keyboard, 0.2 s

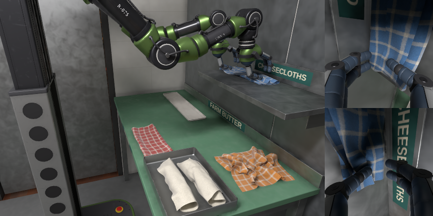R 415 222 899, 68 70 23, 66 -71 22, 24, tips 0 -21 145, 12 20 146, -12 20 146. L 347 223 1094, 68 70 22, -67 71 -22, 27, tips 0 22 146, 12 -21 147, -12 -21 147. Base. Camera 1393, 0 39 92, 100 1 0

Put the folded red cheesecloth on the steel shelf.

R> f4 j1 z2 L> d1 f4 j1 x1
